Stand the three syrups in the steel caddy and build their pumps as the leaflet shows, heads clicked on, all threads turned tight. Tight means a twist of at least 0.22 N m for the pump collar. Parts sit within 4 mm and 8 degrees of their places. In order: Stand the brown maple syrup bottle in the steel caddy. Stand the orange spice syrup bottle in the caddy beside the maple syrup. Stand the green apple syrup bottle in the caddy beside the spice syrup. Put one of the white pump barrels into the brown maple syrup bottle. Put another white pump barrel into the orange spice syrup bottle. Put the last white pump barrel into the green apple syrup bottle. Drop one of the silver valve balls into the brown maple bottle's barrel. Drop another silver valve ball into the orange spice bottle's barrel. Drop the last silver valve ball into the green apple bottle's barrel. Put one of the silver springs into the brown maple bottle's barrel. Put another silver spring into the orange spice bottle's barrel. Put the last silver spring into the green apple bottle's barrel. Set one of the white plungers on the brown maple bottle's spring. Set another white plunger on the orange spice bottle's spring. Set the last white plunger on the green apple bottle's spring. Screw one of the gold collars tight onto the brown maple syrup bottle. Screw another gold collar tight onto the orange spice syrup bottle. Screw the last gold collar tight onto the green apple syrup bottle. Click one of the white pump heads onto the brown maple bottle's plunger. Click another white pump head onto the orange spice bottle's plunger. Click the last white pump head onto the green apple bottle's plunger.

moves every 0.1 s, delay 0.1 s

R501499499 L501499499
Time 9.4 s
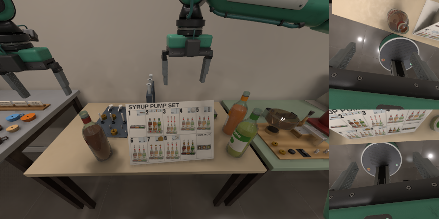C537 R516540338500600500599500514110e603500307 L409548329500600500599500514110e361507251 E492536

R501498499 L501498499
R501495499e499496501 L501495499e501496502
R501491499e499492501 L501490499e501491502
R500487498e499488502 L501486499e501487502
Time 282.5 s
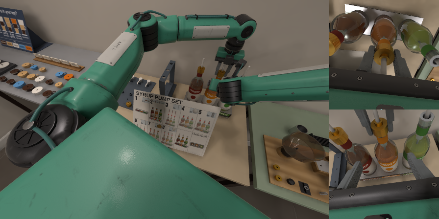C555 R568600358526559576594500467090e613515267 L573602378499600500584500446036e482546364 E535554

L500500499501557499500e502504500
L500500499501557499500
L500500499500556499500e501502499
L499500499500556499500
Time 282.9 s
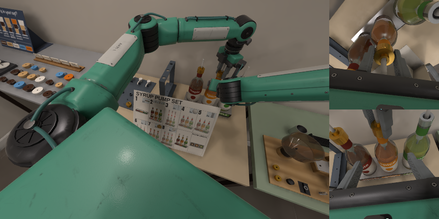C555 R568600358526559576594500467090e613515267 L573602378499600500513500401036e482547364 E535554

L500500499500557499500
L500500499500557499500e501504500
L500500498500556498500
L500500499500556498500e500502500
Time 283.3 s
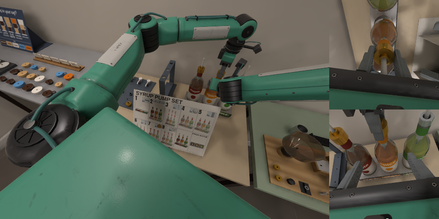C555 R568600358526559576594500467090e613515267 L573603378499600500433500425037e482548364 E535554

L499500499500557499500
L500500499501556499500
L500500499501557499500e502504500
L500500499500557499500
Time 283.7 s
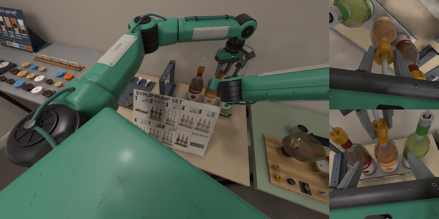C555 R568600358526559576594500467090e613515267 L573603378499600500400499502036e482549364 E535554

L500500499500556499500e501501499
L500500499500556498500
L500500499500558498500
L500500499500553498500e501504501
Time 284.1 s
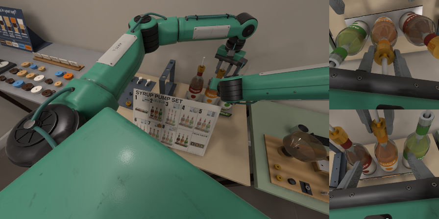C555 R568599358526559576594500467090e613514266 L573601378499600500437499577036e482548364 E535554

L500500499500533498500
hold
hold
hold
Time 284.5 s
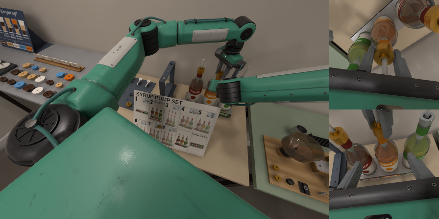C555 R568601358526559576594500467090e613516267 L573604378499600500462499592036e482551364 E535554

L500500499499500499510
L500500499499500499509
hold
hold
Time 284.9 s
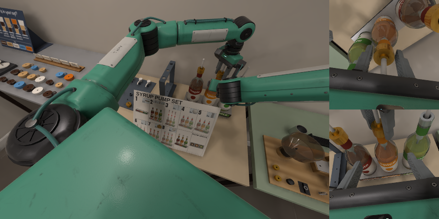C556 R568601358526559576594500467090e613516267 L573604378500600500462500592045e482551364 E535554

L499498498500496500500
L499499499500476500500
L500499499500454500500e503499499
L500499499500445501500
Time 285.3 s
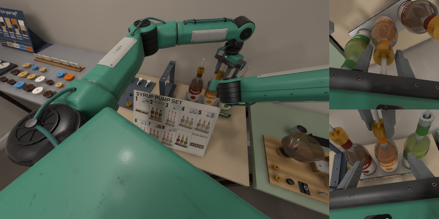C555 R568601358526559576594500467090e613515267 L573604378500600500431500573045e481550364 E535554

L500498499500444501500
L500499498500443500500e501498499
L499500498500444500500
L499499499499443500500
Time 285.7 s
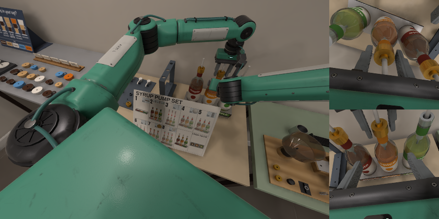C555 R568600358526559576594500467090e613515267 L573603378500600500400500496045e481549364 E535554

L500500499499444500500e503500499
L500500499499444500500
L500499499500443501500
L499499499500443501500e505499499
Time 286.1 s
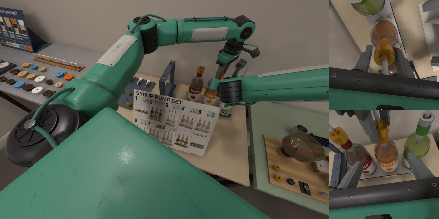C555 R568600358526559576594500467090e613515267 L573604378500600500438500422045e481549364 E535554

L500499498500443500500
L500499498499444500500e503499499
L499500499499444500500
L500498499500443500500e504498499
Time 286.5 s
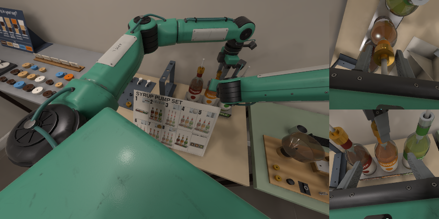C555 R568600358526559576594500467090e613515267 L573604378500600500519500402045e481548364 E535554

L500498499500443500500
L500499499499444500500e504498499
L499500499499444500500
L499499499500444500500
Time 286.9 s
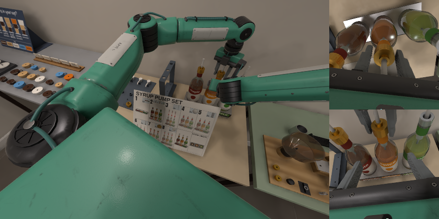C555 R568601358526559576594500467090e613515267 L573604378500600500587500451045e481547364 E535554

L500499498499444500500e503499499
L500499498499443500500
L500499499500447501500e504498498
L499500499500468501500
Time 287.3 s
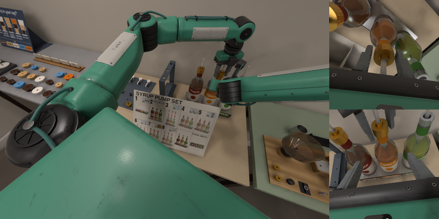C555 R568600358526559576594500467090e613515267 L573604378500600500595500532045e482546364 E535554

L500499499500489500500
hold
hold
L499499498500500500460
L499499498500500500460
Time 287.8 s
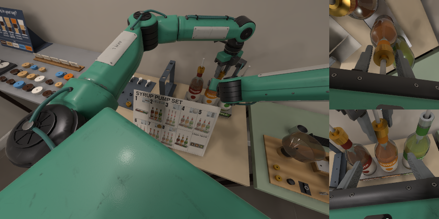C555 R568600358526559576594500467090e613515267 L573604378500600500591500541045e482545364 E535554

L500499499500500500460
L500499499500500500490
L500499499500504499490
L500499499500523499490
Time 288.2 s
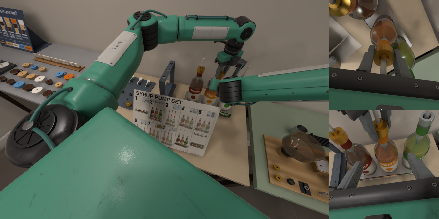C555 R568600358526559576594500467090e613515267 L573604378500600500591500541037e482546364 E535554

L500499499501543500500e503502499
L500499499501552499500
L500499499501553499500e502504500
L500499499501554499500
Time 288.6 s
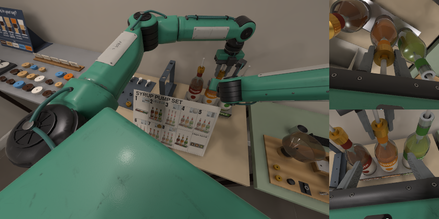C555 R568600358526559576594500467090e613515267 L573604378499600500598501478037e482546364 E535554

L500499499501553499500e502504500
L500499499501554498500
L500499499500554498500e500502500
L500499499500553499500
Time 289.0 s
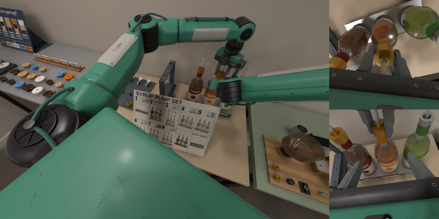C555 R568600358526559576594500467090e613515267 L573604378499600500552500414037e482548364 E535554

L500499498500554499500
L500499498500554499500e502505500
L500499499500554499500
L500499499500554499500e501501499
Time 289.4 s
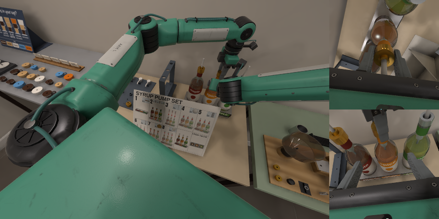C556 R568600358526559576594500467090e613515267 L573604378499600500473500404037e482549364 E535554

L500499499500554499500
L500499499500553499500
L500499499500550499500e500502500
L500499499500530499500
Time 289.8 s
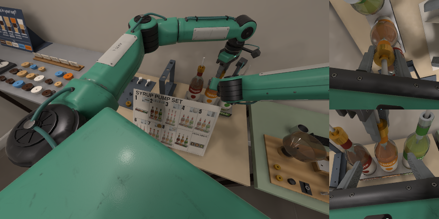C556 R568599358526559576594500467090e613514267 L573603378499600500412499453037e482548364 E535554

L500499499500511499500
hold
hold
L500496499
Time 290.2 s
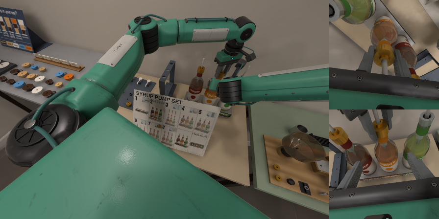C555 R568600358526559576594500467090e613515267 L573604378499600500405499470037e482549364 E535554

L500491499
L500482498e500490499
L500472498
L499463498
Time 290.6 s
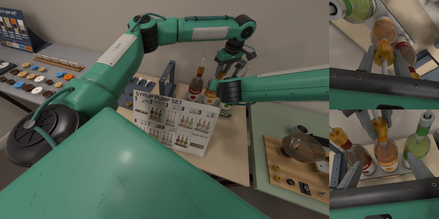C556 R567601357526559576594500467090e612515266 L573601377500600500405500470037e481547363 E535554

L499455497
L500454498
L500458498
L500465498e505485496
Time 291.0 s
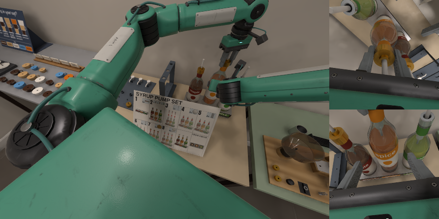C556 R567601357526559576594500467090e612516267 L573584377500600500405500470037e482540363 E535554

L500470498e506487496
L500478498e504490496
L499485498e503494497
Le503498498
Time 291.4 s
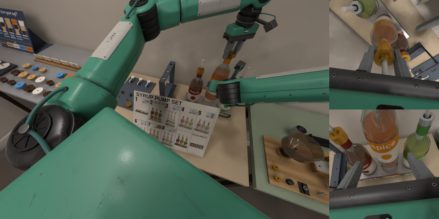C556 R567602357526559576594500467090e612516267 L573577377500600500405500470037e483536362 E535554

L499493498
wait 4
L499494498
hold
hold
R502499503
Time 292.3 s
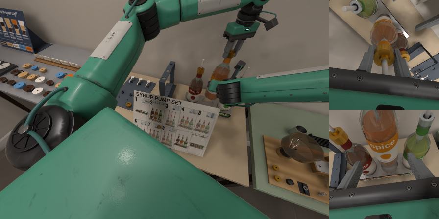C556 R567602357526559576594500467090e612516267 L573577377500600500405500470037e482536361 E535554

R504499510
R507499519
R510499526
R509499523
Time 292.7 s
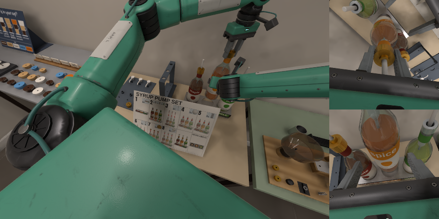C556 R571602366526559576594500467090e611518269 L573577377500600500405500470037e482536361 E535554

R507498517
R505498514
R504498512
R505498512
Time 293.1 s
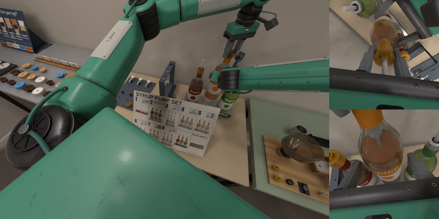C556 R573602374526559576594500467090e610520271 L573577377500600500405500470037e482536361 E535554

R505499512
R504499510
R503498507
R501498503
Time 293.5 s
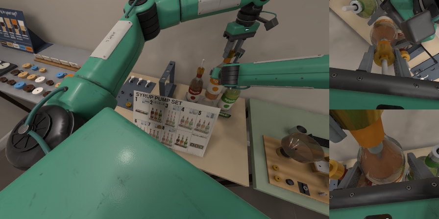C556 R575602379526559576594500467090e609521272 L573577377500600500405500470037e482536361 E535554

hold
hold
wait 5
R499498498500500500460
R499498498500500500460
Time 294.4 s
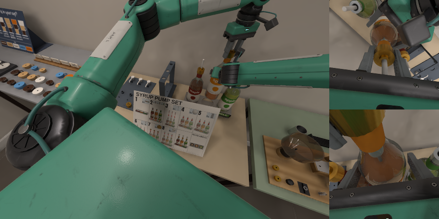C556 R575602379526559576594500467087e609521272 L573577377500600500405500470037e482536361 E535554

R500498498500500500460
R500498498501500500490
R500498498501500500490
R500498498500500500490
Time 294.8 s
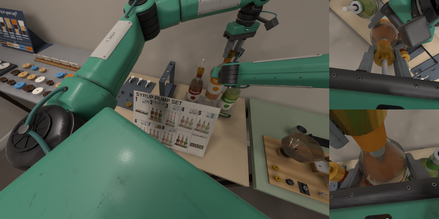C556 R575602379526559577595500467082e609521272 L573577377500600500405500470037e482536361 E535554

L499494498500511500500
L499495498500531500500e505503499
L499496498501545500500e504503499
L499496497501548500500e504502499
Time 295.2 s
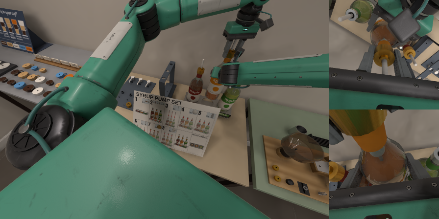C556 R575602379526559576595500467082e609521272 L573577377500600500400500509037e482537362 E535554

L499496497501549500500e504503499
L499496498500549500500e504503499
L499497498500550500500e504503499
L499498498501550500500
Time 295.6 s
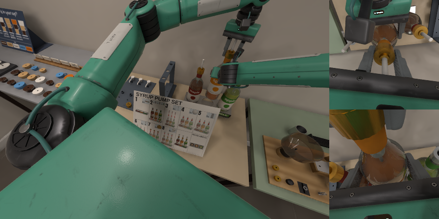C556 R575602379528559575594499466082e608521273 L573577377500600500431501573038e483538362 E535554

L499498498501540500500
L499497498500519500500e503502499
hold
hold
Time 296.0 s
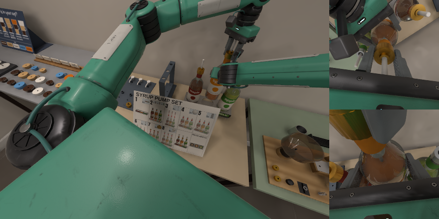C556 R575603379528560575594499466082e608522273 L573577377500600500461500592037e483538362 E535554

R500495498502499501510
R500495498502499501508 L499498498
L499497498500501500500
hold
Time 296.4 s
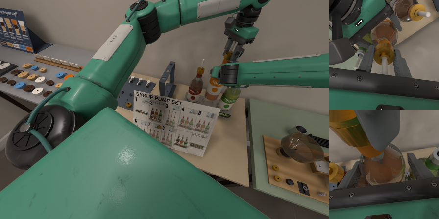C556 R576602379527559576594500467090e609521272 L573578377500600500462500592037e483539362 E535554

R498499497
R497499492
R495498485e501496497
R491498474
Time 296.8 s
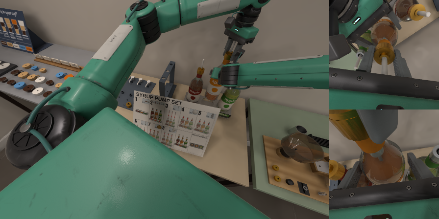C556 R574602376526559576594500467090e609520271 L573578377500600500462500592037e483539362 E535554

R488498464
R486498461
R487498462
R490499470
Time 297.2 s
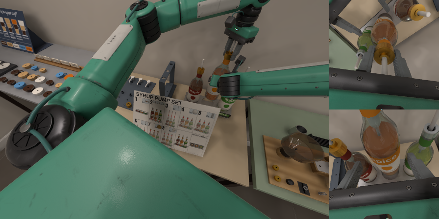C556 R569601361526559577594500467090e612517267 L573578377500600500462500592037e483539362 E535554

R494499481
R496499491
hold
hold
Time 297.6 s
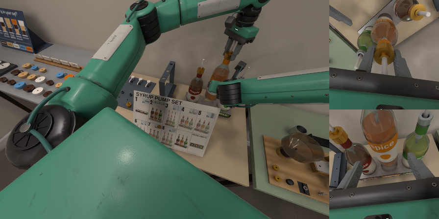C556 R567602356527559576594500467090e613516266 L573578377500600500462500592037e483539362 E535554

hold
L497500498500496500500
L495509498500493500500e498507502
L495520499500495500500e498512503
L498527498e500514502
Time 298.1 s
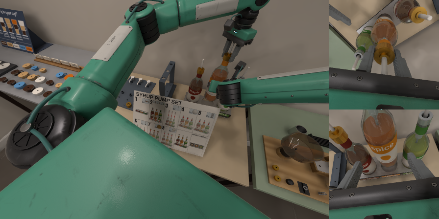C556 R567602356527559576594500467090e613516267 L572582378500600500456500590037e481542363 E535554

R500499498 L500524498e502514501
L500516498e502509500
L499507498e504506500
L499505497e503505500
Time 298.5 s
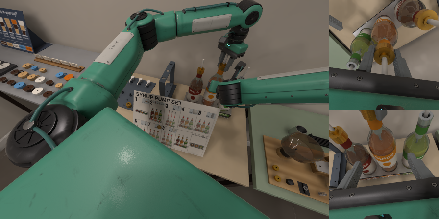C556 R567602356527559576594500467090e613516266 L572594377500600500455500590037e480547364 E535554

L500506498e504505499
L501507499e506507499
L501503499e505503498
Re498499500 L500496498e504499499
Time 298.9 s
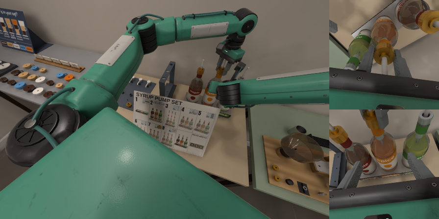C556 R567602356527559576594500467090e613517266 L572600378500600500455500590037e480550364 E535554

Le503500499
hold
hold
hold
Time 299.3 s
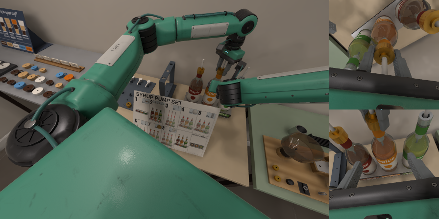C556 R567601356527559576594500467090e613515267 L572599378500600500455500590037e480549364 E535554

hold
hold
hold
L500500499
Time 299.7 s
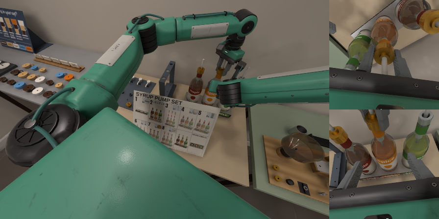C556 R567601356527559576594500467090e613515266 L572599378500600500455500590037e480549364 E535554

L501506499
L501507499
L501503499
L500499498
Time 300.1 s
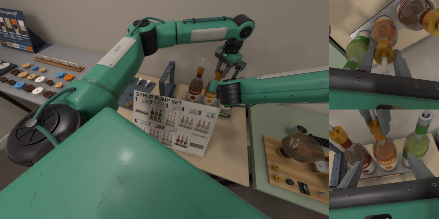C556 R567601356527559576594500467090e612515266 L573604378500600499455500590037e481551364 E535554

L500498498
hold
hold
hold
L499499498500500500517
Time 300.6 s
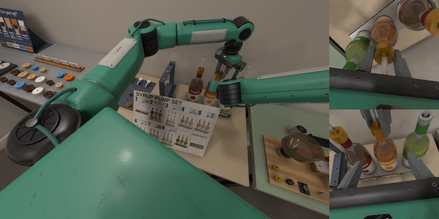C556 R567601356527559576594500467090e613515267 L573605378500600499455500590037e481552364 E535554

hold
L499501499
hold
R501497500 L500498499
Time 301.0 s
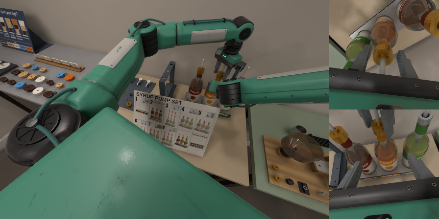C555 R568601357527559576594500467090e613516267 L573605379500600499455501590054e481552365 E535554

R501491499 L500490498
R505488498 L499477498e502486498
R513491497499500500500 L499463498
R524499496 L496452499501497500500
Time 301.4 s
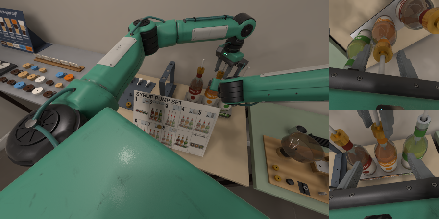C556 R569598356527559576594500467090e614513264 L573597378500600499455501590054e481546364 E535554

R535508496498500501500 L491446499501494500500
R540521496e524513487 L481452499500489500500
R540530497498500501500e529527488 L469465498499483500500
R532537497e529542491 L457485499499476501500
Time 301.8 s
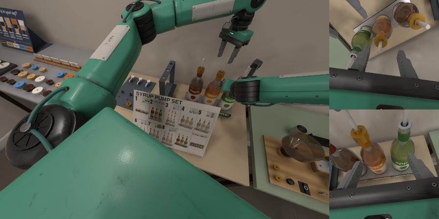C555 R584605356526561575594500467090e624520258 L567578378501600500444500583054e474538365 E535554

R524544497499500500500e526552493 L449503500500471501500
R516544498e519553497 L444515500500468501500
R508540498 L442521499499467500500
R502530498500500500500 L444523498499468500500
